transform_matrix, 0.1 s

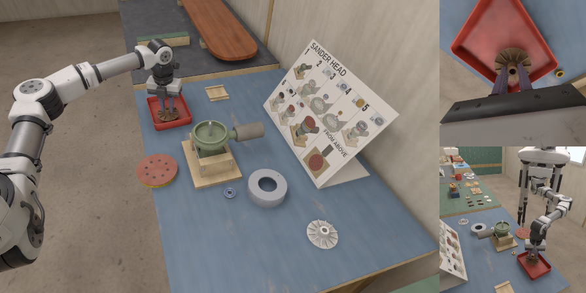R 863 66 849, 0 0 -100, 26 -97 0, 22. Base. Camera 184 -419 1512, 64 26 -73, 40 -92 3
matrix: 0.967 0.257 -0.001 0.863 0.257 -0.967 0.004 0.066 0.000 -0.005 -1.000 0.849; gripper: 0.022
base: 0.000 0.000 0.000

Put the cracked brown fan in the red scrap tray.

matrix: 0.967 0.257 -0.001 0.862 0.257 -0.967 0.004 0.066 0.000 -0.005 -1.000 0.833; gripper: 0.035
